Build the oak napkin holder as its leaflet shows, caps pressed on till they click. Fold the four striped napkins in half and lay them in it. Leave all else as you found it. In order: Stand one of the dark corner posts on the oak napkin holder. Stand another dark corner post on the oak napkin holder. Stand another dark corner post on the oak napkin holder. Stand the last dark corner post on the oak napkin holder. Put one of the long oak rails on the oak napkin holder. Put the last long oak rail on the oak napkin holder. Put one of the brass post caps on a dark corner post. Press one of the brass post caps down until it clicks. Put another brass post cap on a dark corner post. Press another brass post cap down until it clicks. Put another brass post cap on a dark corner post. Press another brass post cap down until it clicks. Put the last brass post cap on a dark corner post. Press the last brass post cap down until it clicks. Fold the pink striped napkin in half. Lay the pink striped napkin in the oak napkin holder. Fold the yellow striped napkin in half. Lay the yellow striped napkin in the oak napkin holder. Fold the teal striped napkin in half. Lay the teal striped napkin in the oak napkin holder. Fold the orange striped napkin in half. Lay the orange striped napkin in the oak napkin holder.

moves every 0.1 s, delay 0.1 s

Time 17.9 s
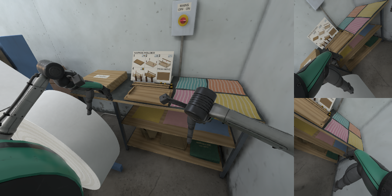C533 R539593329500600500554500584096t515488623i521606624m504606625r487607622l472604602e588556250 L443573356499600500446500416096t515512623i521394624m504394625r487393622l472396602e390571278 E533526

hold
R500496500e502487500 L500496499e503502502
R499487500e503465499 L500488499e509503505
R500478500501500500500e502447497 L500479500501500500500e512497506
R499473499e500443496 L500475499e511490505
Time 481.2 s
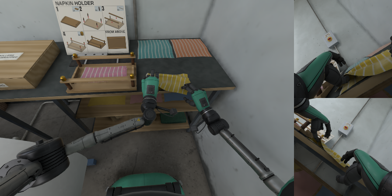C553 R552622350467553578479415549050t515514625i524580626m506580625r490540566l478539559e597592226 L510607360507550586497586450040t515480625i524426625m506426625r490460566l478460560e432590265 E496544

hold
L499500500
L497500500
L496501501
L495501501
L495501501
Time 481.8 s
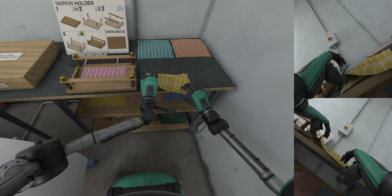C553 R552622350467553578479415549050t515514625i524580626m506580625r490540566l478539559e597592226 L509607360507550586497586450040t515480625i524426625m506426625r490460566l478460560e431590265 E496544

L495501501
L495501501
L494500501
L493500501
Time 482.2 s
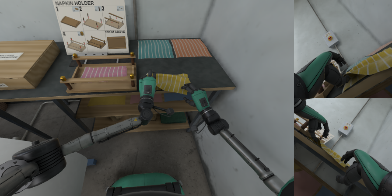C553 R552622350467553578479415549050t515514625i524580626m506580625r490540566l478539559e597592226 L506608361507550586497586450040t515480625i524426625m506426625r490460566l478460560e429590265 E496544

L493500501
L494500500
L494500500
L493500501e494497502
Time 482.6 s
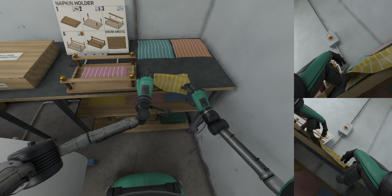C553 R552622350467553578479415549050t515514625i524580626m506580625r490540566l478539559e597592226 L504608361507550586497586450040t515480625i524426625m506426625r490460566l478460560e427590264 E496544

L493500501
L495500501
L497500500
L498500500
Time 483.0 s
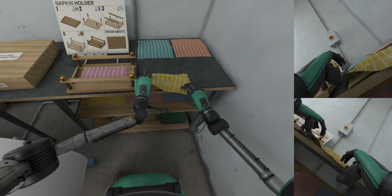C553 R552622350467553578479415549050t515514625i524580626m506580625r490540566l478539559e597592225 L501608361507550586497586450040t515480625i524426625m506426625r490460566l478460560e425589264 E496544

hold
hold
hold
Ll501501500
R500499500500501500500t500506500i500496500m500496500 L500499500499499500500t500494500i500504500m500504500
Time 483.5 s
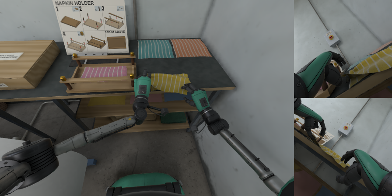C553 R552622350467553578479415549050t515514625i524580626m506580625r490540566l478539559e597592225 L501608361507550586497586450040t515480625i524426625m506426625r490460566l479460560e425589264 E496544

R499499501502503501500t500507500i500495500m500495500 L501500501495495500500t500493500i500505500m500505500
R498498501505504502500i500495500m500495500 L502501502492492500500i500505500m500505500
R498499501506505502500t500505500i500495500m500495500 L502502501490491500500t500494500i500505500m500505500
R498499501505506502500t500504500i500494500m500495500 L501501501490491500500t500495500i500505500m500505500
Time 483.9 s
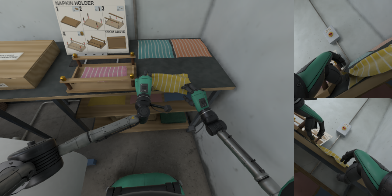C553 R552621350470549582483413546039t515521625i524575626m506575625r490540566l478539559e594594225 L501609362501557582501582443028t515474625i524431625m506431625r490460566l479461560e428590264 E496544

R498499501505506502500t500504500i500494500m500495500 L502501501490490500500t500495500i500505500m500505500
R498498501505506502500t500504500i500494500m500494500 L502501501489491499500t500495500i500505500m500505500
R498498501503505501500t500504500i500494500m500494500 L502502500489495499500t500495500i500505500m500505500
R498497501501505500500t500505500i500494500m500494500 L501502500490499499500t500495500i500505500m500505500
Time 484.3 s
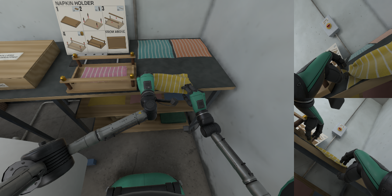C553 R551620351476542587489409541029t515525625i524569626m506570626r490540566l478539559e586598223 L501610362492569572509573432016t515468625i524437626m506437625r490460566l479461560e434591265 E496544

R499497501t500505500i500493500m500494500 L502501500490500499500t500494500i500506500m500505500
R499497501t500505499i500493499m500493499 L502501500491500499500t500494500i500506500m500505500
R500497501t500504500i500493499m500493499 L501501499t500494500i500506500m500505500
R500497500t500504500i499492499m500493499 L500502498t500494500i500506500m500505500
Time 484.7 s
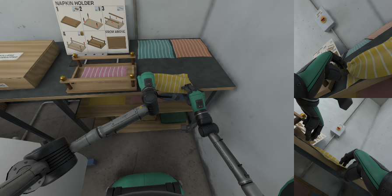C553 R551619352479542588490409541017t515531624i524563626m506564626r490540566l478539559e582600221 L502611361492578563510563423003t515461625i524444626m506443625r490460566l479461560e436591266 E496544

R500497498t500503500m500494499 L500502497t500493500i500506500m500505500
R500496497t500505500i499493500m500493500 L500502497i500507499m500505500
R500496497t500505500i500493500m500494500 Lt500493498i499507498m500506499
R500496497i500493499m500494499 Lt500494498m500507499
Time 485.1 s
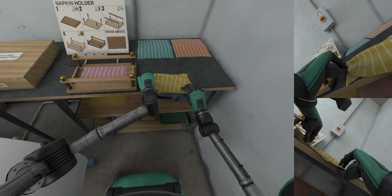C553 R551617351479542588490409541007t515535624i524557626m507557626r490540566l478539559e582599221 L502612360492578562510563423000t515459626i525448626m506446627r490460566l479461560e436591265 E496544

R500496498t500505500i500492499m500493499 Lt501488496i498505498m499505497
R500496499t500505500i500493499m500493499 Lt502478493i497508497m499508495r500500497l500500498
R499496499t500505500m500494500 Lt503470489i496511495m499511493l500500497
Rt500508499m499494499 Lr500500497l501500497
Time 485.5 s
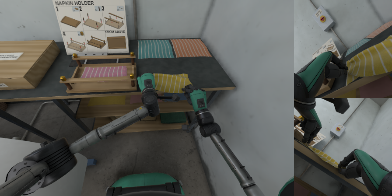C553 R551616350479542588490409541000t515538625i525550626m507552627r490540566l478539559e583599219 L502612360492578562510563423000t514459626i524452625m506448626r490460565l479461559e436591265 E496544

Rt500506498i499497499m499496498 Lt504472489r500500497l501499497
Rt501515495i498494498m499492496r500500498l501500499 Lr500500497
Rt502523491i496490496m498488493r500500497l501500497 Ll500500498
Rt503527489i495489495m498486492 Lr500500497l500500498
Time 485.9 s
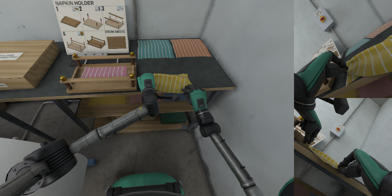C553 R550616350479542588490409541000t515538626i524548625m507551627r490540566l478539559e583599219 L502612360492578562510563423000t515457626i525451625m509447626r490460561l479461555e436591265 E496544

Rr500500497 Ll500500498
Rr500500497l501501498 Lr500499497l500499498
Ri499488495l501501498 Ll500499498
R500500500r500500497l500501498
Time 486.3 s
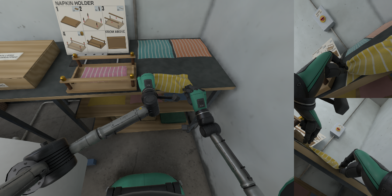C553 R550616350479542588490409541000t514539625i520548625m507551627r490540562l479540555e582599219 L502612360492578562510563423000t515457626i525451625m509447626r490460558l479460553e436591265 E496544

Rl500500498 Lr500499499l500499499
Rr500501497l500500498 Ll500499499
Rl500501498 Lr499499499
Rr500501498 Lr499499499l500499499
Rr500501498l500501499
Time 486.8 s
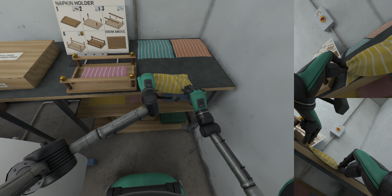C553 R550616350479542588490409541000t515539625i524547625m507551627r490540559l479540553e583599219 L502612360492578562510563423000t515457626i525451625m509447626r490459557l478459551e436591265 E496544

R500499501499500500500l500501499 L500499499r500498499
R501497501498500500500r500501499 L500498499501501500500e497498502
R501494502497500499500r499501499 L500496498502501500500e495498502
R501491502496500499500 L500494498503502500500
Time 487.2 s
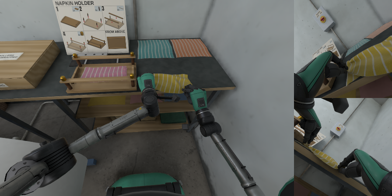C553 R551615350479544587490410543000t515539625i524547625m507550626r490542556l478542551e583599219 L502611360493577563510564424000t515457626i525451625m509447626r490457556l478458551e435591265 E496544

R501488503495501499500r499501499 L501493496503503500500
R502486504494501498500 L501492496504503500500
R502486504493501498500 L501491495505503500500
R502485504493500498500r500501500 L500491496506503500500
